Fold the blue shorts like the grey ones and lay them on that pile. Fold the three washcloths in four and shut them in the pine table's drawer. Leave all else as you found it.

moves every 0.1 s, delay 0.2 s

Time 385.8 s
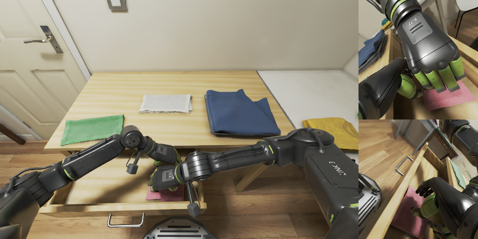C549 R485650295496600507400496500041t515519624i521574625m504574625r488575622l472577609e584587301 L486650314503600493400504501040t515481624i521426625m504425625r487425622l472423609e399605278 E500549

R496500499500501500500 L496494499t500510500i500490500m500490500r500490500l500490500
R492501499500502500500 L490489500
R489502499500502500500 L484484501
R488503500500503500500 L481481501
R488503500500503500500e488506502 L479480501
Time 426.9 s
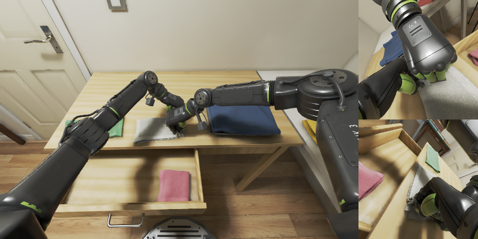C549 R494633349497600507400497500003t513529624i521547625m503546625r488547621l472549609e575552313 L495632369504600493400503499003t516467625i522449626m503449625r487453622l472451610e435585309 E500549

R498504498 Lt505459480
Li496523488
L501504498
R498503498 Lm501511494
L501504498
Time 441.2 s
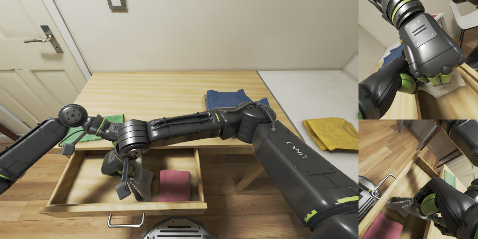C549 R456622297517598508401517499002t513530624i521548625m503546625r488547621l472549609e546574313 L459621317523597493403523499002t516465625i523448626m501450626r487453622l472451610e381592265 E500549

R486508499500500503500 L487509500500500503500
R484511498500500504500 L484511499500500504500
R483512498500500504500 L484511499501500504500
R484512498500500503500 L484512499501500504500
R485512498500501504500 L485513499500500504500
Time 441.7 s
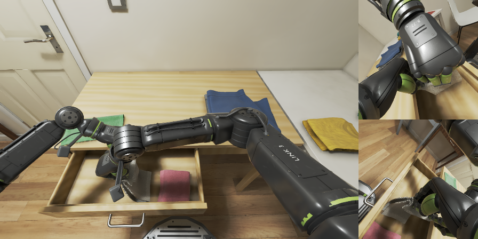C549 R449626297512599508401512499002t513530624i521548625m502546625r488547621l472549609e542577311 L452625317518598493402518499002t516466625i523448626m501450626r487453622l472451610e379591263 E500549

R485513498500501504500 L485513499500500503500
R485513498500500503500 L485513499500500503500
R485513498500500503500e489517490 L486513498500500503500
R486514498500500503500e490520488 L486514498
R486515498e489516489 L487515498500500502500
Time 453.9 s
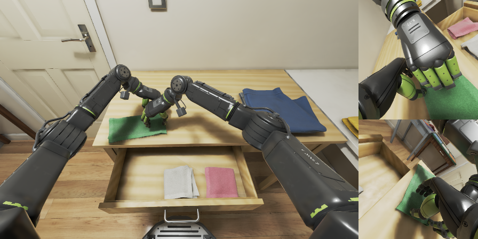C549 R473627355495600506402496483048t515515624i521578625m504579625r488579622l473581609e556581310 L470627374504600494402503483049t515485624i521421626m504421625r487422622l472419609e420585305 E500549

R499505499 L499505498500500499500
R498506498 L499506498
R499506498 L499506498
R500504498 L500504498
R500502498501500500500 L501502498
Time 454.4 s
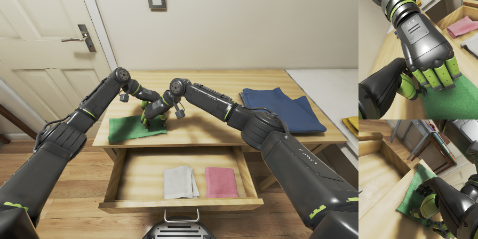C549 R472630355495600506402496482048t515515624i521578625m504579625r488579622l473581609e555581310 L469630374505600494402504483049t515485624i521421626m504421625r487422622l472419609e420586304 E500549

hold
hold
L500499499
hold
L501499499
R501501500 L501500499
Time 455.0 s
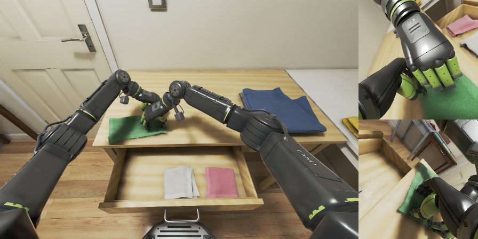C549 R472632354495600507402496482049t515515624i521578625m504579625r488579622l473581609e554582310 L468632373505600494402504483048t515484624i521421626m504421625r487422622l472419609e420587304 E500549

R501503500 L501502499
R500503499 L501503498
R500503499 L501503498
R501504499t500501500 L500504499
Lm501501500
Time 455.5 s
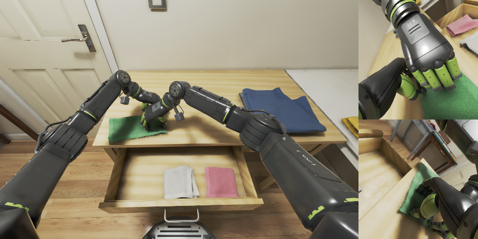C549 R472632355495600507402497483049t515515624i521578625m504578625r488579622l473581609e554582310 L469632374505600494402504483049t515485624i521421626m504421625r487422622l472419609e420587305 E500549

Lt500500501
Ri500500501 Li500501500
L500504498
L500504498
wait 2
R500504499t500505500i500494499m500495500r500495500l500495500 Lt500495500i500505500m500505500r500506500l500505500
hold
Ri500494500m500495500r500495500l500495500 Lt500494499i500505500m500505500r500506499l500505500
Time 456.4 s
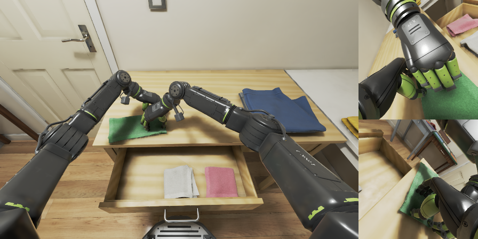C549 R472633355495600507402497483048t515515624i521578626m504578625r488579622l473581609e553583310 L469632374504600494402503483048t515485625i521422626m504422625r487422622l472419609e421587305 E500549

Rt500505500i500495500m500495500r500495500l500495500 L501504499i500506500m500505500r500506499l500505500
Ri500495500m500495500r500495500l500495500 Lt500495500i500506500m500505500r500506500l500505500
Rt501500500i500494500m500495500r500495500l500495500 Lt500495500i500506500m500505500l501505500
Ri500495500m500495500r500495500l500495500 L500504498t500495500i500506500m500505500r500505500l501505500
Ri500494500m500495500r500495500l500495500 Lt500494500i500506500m500505500r500505500l500505500
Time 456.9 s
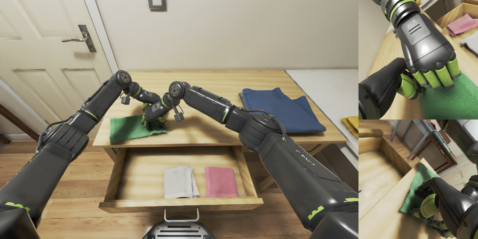C549 R472633355496600507402497483039t514517624i521571626m504571625r488571622l472572609e553583310 L469633374504600494402503483037t515482624i521430626m504430625r487431621l472428609e421587305 E500549

Ri500494500m500495500r500495500l500495500 Lt500494500i500507500m500505500r500505500l500505500
R501504499i500494500m500494500r500495500l500495500 Lt500493500i500507500m500505500r500505500l500505500
Ri500493500m500494500r500495500l500495500 Lt500492499i500507499m500505500r500505500l500505500
Ri500493499m500494499r500495500l500495500 Lt500492499i500508499m500505500r500505500l500505500
Ri500493499m500494499r500495500l500495500 Lt500492499i500507499m500505500r500505500l500505500
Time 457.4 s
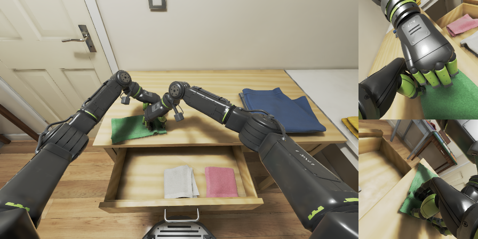C549 R471633355495600507402497483032t515516624i521563626m504563626r488563622l472564609e553583310 L469632374505600494402504483026t515479625i521438626m504438625r487439622l472435609e421587305 E500549

Ri500493500m500495500r500495500l500495500 Li500507500m500505500r500506500l500506500
Ri500495500m500495500r500495500l500495500 Lt500499500i500507499m500505500r500506500l500506500
Ri500493499m500495500r500495500l500495500 Li499508499m500505500r500506500l500506500
Ri500493499m500495500r500494500l500495500 Li499507498m500506500r500506500l500506500
Rm500495500r500494500l500495500 Lm500506499l501505500
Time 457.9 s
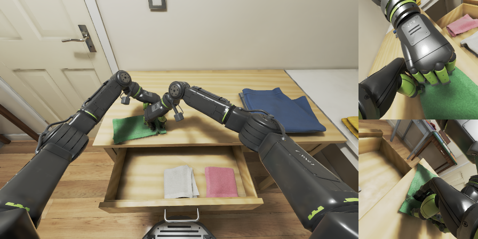C549 R471633355495600507402497483024t515516624i521554626m504555626r488555622l472556609e553583310 L469632374505600494402504483014t515474625i522446626m504445626r487448622l472444609e421587305 E500549

Ri500496499m500494500l500496500 Lm500506499
R501505499t501514499i499496499m500497499r500497499 Lt502482496i499508497m500504498
Rt502528494i498490495m501494496 Lt503469490i498515493m500506496
Rt504541487i497483491m501491494 Lt505459483i498521490m501509494
Rt505539486i498483491m501490495 Lt505461483m501511494
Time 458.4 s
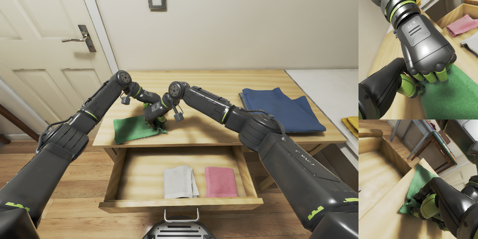C549 R471633355495600507402497482016t515517624i521547624m504549626r488548622l472550609e553583310 L469632374505600494402504483009t515475625i521451625m504450626r487454622l473451610e421587305 E500549

Rt505537486i499483491 Lt504462483i496520489
Rt505536485m500489495 L500505499
R500504497t505537485 Lt505462483i497521489m499512494
L501504499
R500504498t505538484
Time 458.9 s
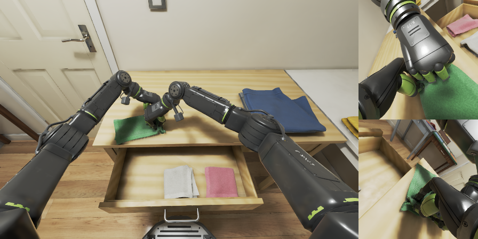C549 R471633355495600507402497482004t515528624i521546624m506547625r488548622l472549609e553583310 L469633374505600494402504483004t515470624i522451625m506450625r487454622l473451609e421587305 E500549

R499504498 L501504498
L501504498
Lt504462483
R499504498 L501504498
hold
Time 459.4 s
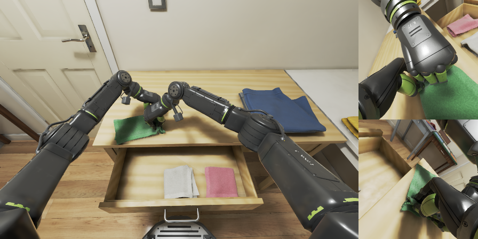C549 R471633355495600507402497483003t514528624i521546624m503546625r488547622l472549609e553583310 L469633374505600494402504483004t516469624i522451625m508450626r487454622l473451609e421587305 E500549

L502504498
R499504498
L502504499
hold
R499504498
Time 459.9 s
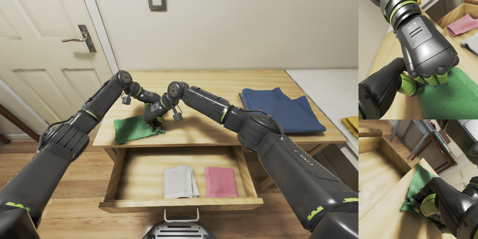C549 R470633355495600507402497482003t514528624i521546624m503546625r488547621l472549609e552582310 L470633374505600494402504483004t516469624i522451625m508450626r487454622l473451609e421587305 E500549

L501504498
hold
hold
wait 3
R499494498 L499495498
R497484498 L497485498
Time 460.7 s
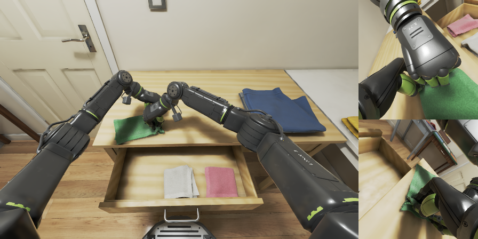C549 R470633355495600507402497483003t514528624i521546624m503546625r488547621l472549609e552582310 L470633374505600494402504483004t516469624i522451625m508450626r487454622l473451609e422587305 E500549

R494475498 L495476498m497513494
R493470496 L493470497
R492469495 L492468496t504462482
R492469496 L492469497t505461482
R491470497 L492470497
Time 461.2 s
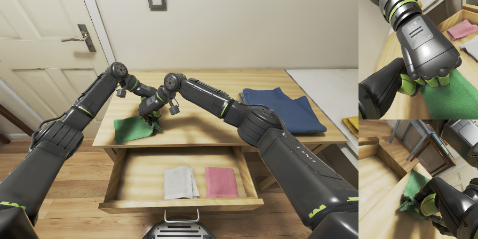C549 R467622354495600507402497483003t514529624i521547624m503547625r488547621l472549609e552579311 L467622373505600494402504483003t515469624i522451625m502451626r487454622l473451609e419585305 E500549

R490470497 L490470497
R489469497e490480504 L488470497
R488469496e491475504 L488469496
R488470495e490473504 L488470495
R489471495500501500500e490470504 L489471495
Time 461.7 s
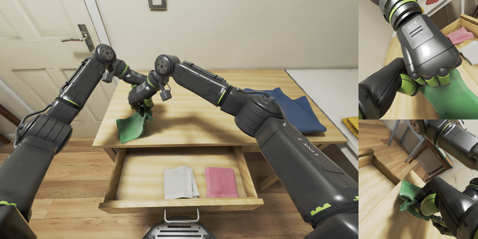C549 R461606353495600507402497483003t514529624i521547624m503547625r488547621l472549609e548570313 L462606372505600494402504483003t515469624i522450625m502451626r487454622l473451609e414579305 E500549

R491472495e494470502 L491472495499501500500
R493473493e494474501 L493473494e501492503
R496474490500501500500e498476500 L496474490500501500500e494489500
R498474487500502499500e500475500 L500474486501502499500
R500475481500502498500e505479499 L501474481501502498500
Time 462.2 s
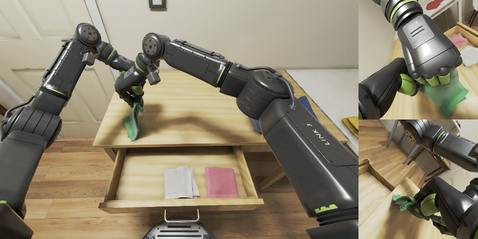C549 R456591350496600507401497484003t514529624i521547624m503547625r488547621l472549609e545554315 L456591369505600493401504484003t515469624i522450625m502451626r487454622l473451609e411572306 E500549

R500477474500502497500e505486499 L501477475500502497500
R500481472500502497500e505488499 L501481473500502497500
R500487472500502498500e506489499 L502488472500503498500
R503493472500502497500 L504493472500503497500
R506499472500502496500 L507498472499502497500
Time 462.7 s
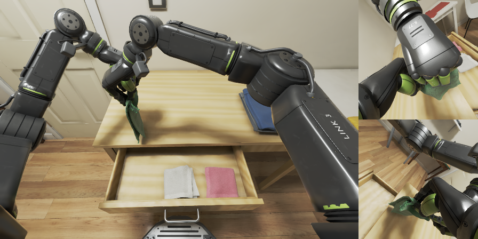C549 R455580337501600507401501488003t514529624i521547624m503547625r488547621l472549609e549542315 L456579356509599495401509488003t515468624i522450626m502451626r487454622l473451609e402572301 E500549

R509501471500502497500 L511501471499502496500
R512501470500502497500 L514501470500502496500
R516502470500502496500 L517502470500502497500
R518503471500502496500e513490498 L519502471500502497500
R519504473500502497500e515489497 L519504473500502496500
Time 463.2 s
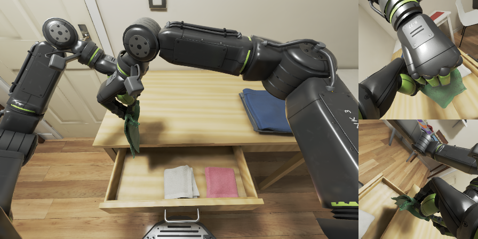C549 R459580323507599508401507492003t514529624i521546624m503547625r488547621l472549609e554539314 L461580343515599494401514492003t515468624i522450626m502451626r487454622l473451609e398577296 E500549

R519505475500502497500 L519504476500502496500
R518506479499502496500 L519505480500502496500
R517506483499501496500 L519506483500502496500
R516509485500501496500 L518509485500501496500
R517513486500501496500 L518512486500501497500
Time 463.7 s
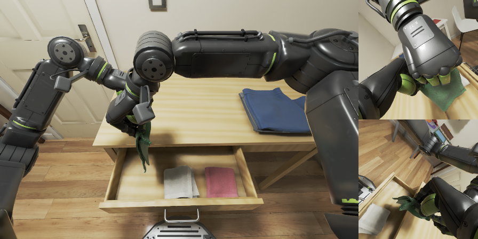C549 R469583311514599507401514495003t514529624i521546624m503547625r488547621l472549609e561534313 L471583330521597494402521495003t516468624i522450626m502451626r487454622l473451609e396584292 E500549

R517517486500501496500 L518516487500501497500
R518520488500501496500 L518519488500501496500
R518523489500501496500 L518523489500501496500m504513493
R518525490500501497500 L519525490500501497500
R517525493500501497500 L518525493500501497500
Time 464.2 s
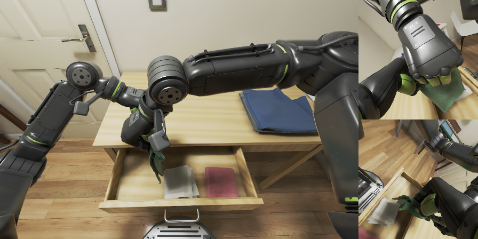C549 R478593304521598507402521497002t514529624i521546624m503546625r488547621l472549609e566535313 L481591323528596493404528497002t516468624i522450626m502451626r487454622l473451609e397592289 E500549

R516523495500501497500e508507500 L516522495501501497500
R513518496e505504499 L512518496
R509513497500500498500e504504500 L509513497500500498500
L505506498
R502501499
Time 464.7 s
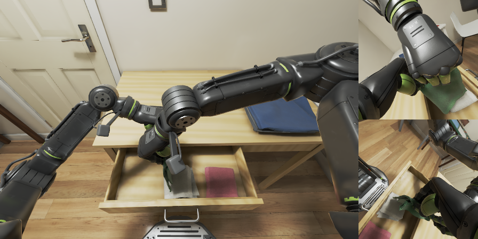C549 R486605302526596507403526499002t514529624i521546624m503546625r488547621l472549609e571540312 L489604320533594493406533499002t516467624i522449626m502451627r487454622l473451609e401601284 E500549

hold
hold
hold
hold
hold
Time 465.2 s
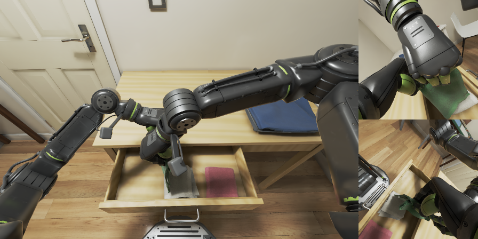C549 R487606302526596507404526499002t514529624i521546624m503546625r488547621l472549609e571540313 L490605320533594493406533499002t516467624i522449626m502451627r487454622l473451609e401601283 E500549

R500499499
hold
hold
hold
hold
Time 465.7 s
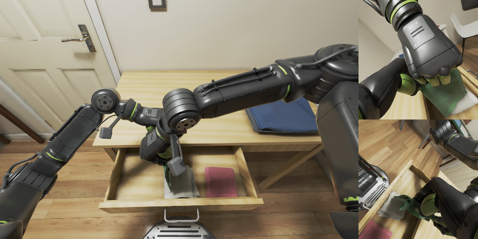C549 R487606302526596507404526499002t514529624i521546624m503546625r488547621l472549609e571540313 L490605320533594493406533499002t516467624i522449626m502451627r487454622l473451609e401601283 E500549

hold
hold
hold
hold
R500504499 L500504499501500501500
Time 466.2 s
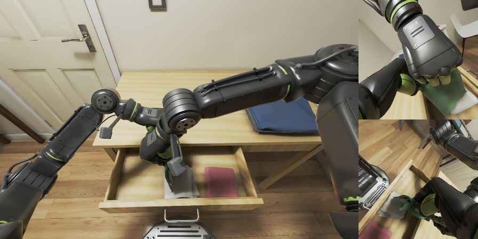C549 R487606302526596507404526499002t514529624i521546624m503546625r488547621l472549609e571540313 L490605320533594493406533499002t516467624i522449626m502451627r487454622l473451609e401601283 E500549

R498510499501500501500 L499510499
R496515499 L496515499
R494517498 L493517499500500501500
R491515498501501501500 L491515499
R490512498 L490512498501500501500
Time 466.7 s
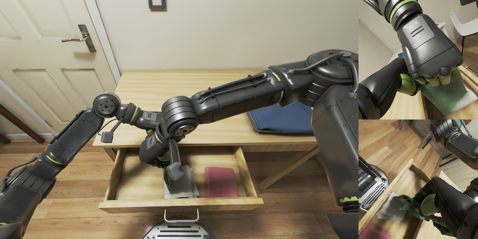C549 R485612302525596508403525499002t514529624i521546624m503546625r488547621l472549609e569544314 L488611321532595494405532499002t516467624i522449626m502451627r487454622l473451609e400603280 E500549

R488509497500500501500 L488509498501500502500
R486506498500500502500 L486506498
R483504498500500502500 L483504498500500502500
R481504497500500502500 L481504498500500503500
R481504498500500503500 L482504498
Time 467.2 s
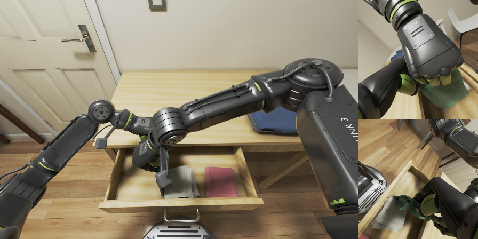C549 R478617301523597508403523499002t514529624i521546624m503546625r488547621l472549609e564548315 L481616320530595494405530499002t516467624i522450626m502451627r487454622l473451609e396603276 E500549

R482504498 L482504499500500502500
R483504499501500502500 L483505499500500503500
R484504499501500503500e485505500 L484505499500500503500
R485505498500500503500e488504500 L485505499500500503500e490493494
R487504499 L486505499
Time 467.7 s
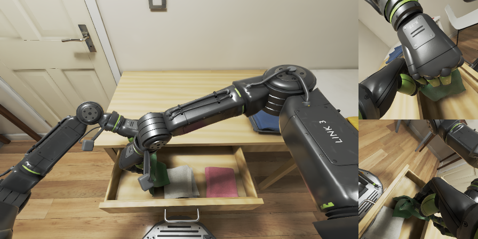C549 R468620301519598508402520499002t514529624i521546624m503546625r488547621l472549609e555551316 L471619320526597494403526499002t516468624i522450626m502451627r487454622l473451609e390601272 E500549

R490503499500500502500 L489503499500500502500
R493503499 L494502499
L497500499
hold
L501499499
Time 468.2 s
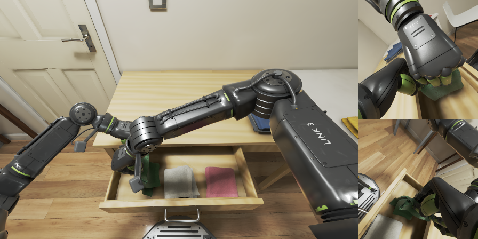C549 R461622301516598508401516499002t514529624i521546624m503547625r488547621l472549609e550554316 L465621320523597494403523499002t516468624i522450626m502451626r487454622l473451609e387598269 E500549

R501499499
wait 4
R498501499500500501500 L498502499500500501500
R494504499500500502500 L494505499
R490508498500500502500 L490508499500500502500
R488510498500500503500 L488510499500500503500
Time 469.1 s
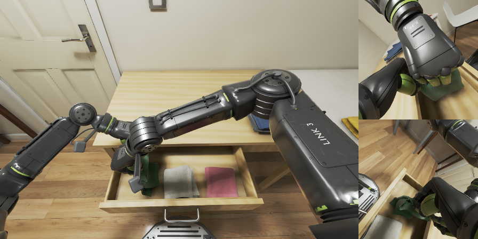C549 R460623301515598508401515499002t514529624i521546624m503547625r488547621l472549609e549555316 L464622320522597494402522499002t516468624i522450626m502451626r487454622l473451609e386598268 E500549

R487511498500500503500e492519498 L487512499500500503500
R487511498500501503500e494527497 L487512499500500503500
R487511498500501503500e493531495 L488512499501500503500
R488511498500500503500e495530494 L488512499500500503500
R489512499501500503500e495529493 L488512498500500503500
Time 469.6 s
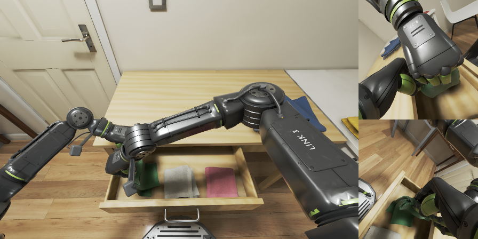C549 R454628300511599508401511499002t514529624i521546624m503547625r488547621l472549609e546563315 L457628319518598494402518499002t516468624i522450626m502451626r487454622l473451609e384597265 E500549

R489513499501500503500e495529492 L489513498500500503500
R489512499500500503500e494528491 L489513499500500502500
R489512499e493527489 L489513499500500502500
R489513499500500502500e492526488 L490513499500500502500
R489513499e492525487 L490513499500500502500
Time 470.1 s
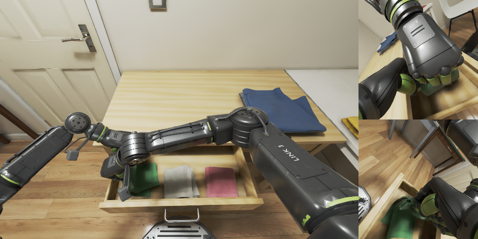C549 R447635300506600508400506499002t514529624i521547624m503547625r488547621l472549609e543579311 L450635319514599494401513499002t516468624i522450626m502452626r487454622l473451609e382597262 E500549

R490514498501500502500e492525487 L490514499501500502500
R490514498e493522487 L490514499501500502500
R492513499500500502500e493516489 L491513499500500502500
R493511499 L492511499
R495509499 L495509499500500501500
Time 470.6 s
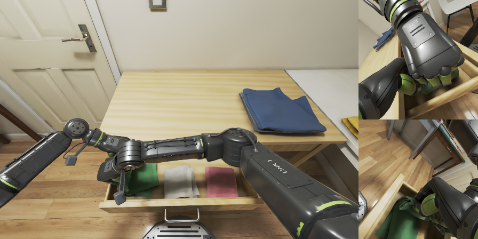C549 R441644300504600508400504499002t514529624i521547624m503547625r488547621l472549609e539592304 L444643319510599494401510499002t516468624i522450626m502452626r487454622l473451609e382597259 E500549

R496506499 L497506499
R498502499 L499503499
hold
R501499499500500501500
hold
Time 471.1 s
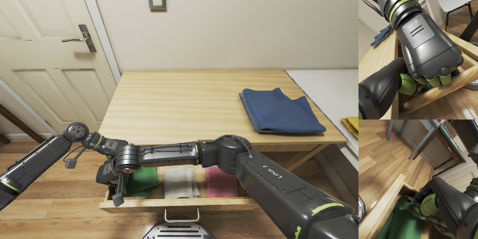C549 R438649300502600508400502499002t514529624i521547624m503547625r488547621l472549609e537595302 L441648319509599494400509499002t516468624i522450626m502452626r487454622l473451609e382598258 E500549

hold
R504493499 L504492500
R508486499 L507485500
R511479500 L510478499
R513475499500500499500 L513474499500500500500
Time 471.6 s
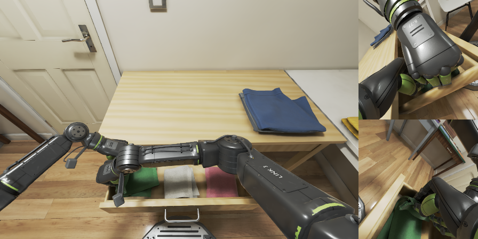C549 R438648300502600508400502499002t514529624i521547624m503547625r488547621l472549609e537595302 L442648319509599494400509499002t516468624i522450626m502452626r487454622l473451609e382597259 E500549

R514473499 L514472500
R514473500 L513472500500500499500
R513473500500500499500 L513472500
R513472500 L513472500
R513472500500500499500e507480510 L512472500
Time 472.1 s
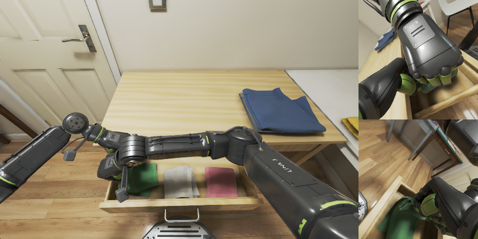C549 R445635300502600508400502499002t514529624i521547624m503547625r488547621l472549609e543590306 L448634319510599494400510499002t516468624i522450626m502452626r487454622l473451609e381595262 E500549

R513472501e508471513 L512471500
R513471500e508471512 L513471500
R513470500e509479508 L514471500
R514470501 L514470500
R514470501 L514470501
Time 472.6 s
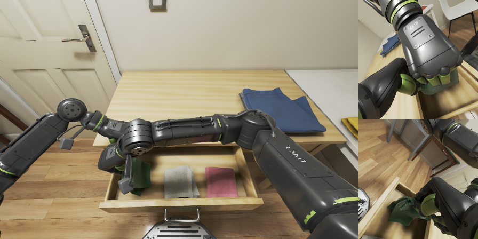C549 R451620300504600508400504499002t514529624i521547624m503547625r488547621l472549609e548578312 L454619320510599494401510499002t516468624i522450626m502452626r487454622l473451609e383593268 E500549

R513471501 L513471502
R510471502 L511471502
R508472503 L508472503
R505473503 L505473503
R503474505 L502473506
